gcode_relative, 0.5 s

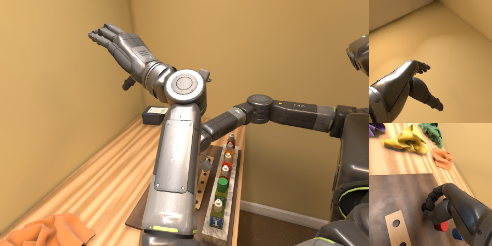R 519 213 38, 0 0 -100, 50 87 0, 23, tips 15 28 124, 23 66 125, 6 65 125, -10 40 65, -21 39 59. L 604 275 487, 94 0 -34, -34 0 -94, 96, tips 15 12 123, 21 -106 124, 4 -106 125, -13 -107 122, -28 -104 102. Camera 199 528 574, 55 -68 -49, -78 -62 -2

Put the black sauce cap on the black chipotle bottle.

T1 G91 G1 X-12.9 Y-13.0 Z45.2 A-0.1 B0.1 C12.2 S7.1
T1 M100 (thumb) 0.6 4.4 -1.3
T1 M100 (index) 0.1 -4.7 -1.6
T1 M100 (middle) 0.0 -3.3 -1.0
T1 M100 (ring) 0.1 0.0 -4.0
T1 M100 (little) 1.0 1.0 -3.2
